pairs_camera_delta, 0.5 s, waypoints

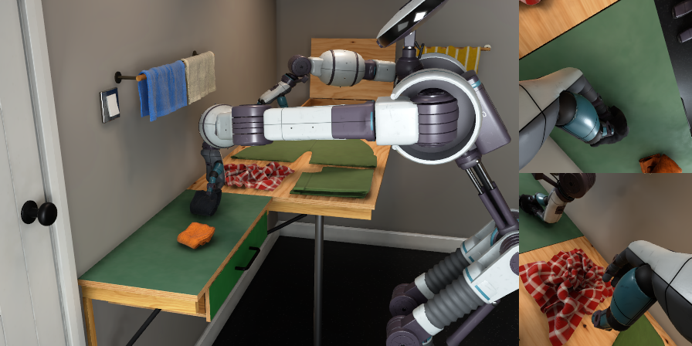R 50 -193 2248, 3 95 31, -99 7 -14, 60, tips 21 17 153, 30 98 154, 6 98 154. L -164 73 1918, -14 68 -72, -8 -73 -68, 0, tips 20 -44 154, 29 -64 155, 4 -59 154. Base. Camera 1491, -2 -95 -31

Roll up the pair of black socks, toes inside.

R: position x=+0 y=+0 z=+0 rotation rx=+0.0 ry=+0.0 rz=+0.0 grip=-1 thumb thumb_x=+0 thumb_y=+0 thumb_z=+0 index index_x=+0 index_y=+0 index_z=+0 middle middle_x=+0 middle_y=+0 middle_z=+0 | L: position x=+0 y=+2 z=+4 rotation rx=-0.7 ry=-0.1 rz=+0.4 thumb thumb_x=+6 thumb_y=-39 thumb_z=-17 index index_x=-1 index_y=+25 index_z=-12 middle middle_x=+3 middle_y=+10 middle_z=-6 | base forward=+0 left=+0 turn_left=+0.0
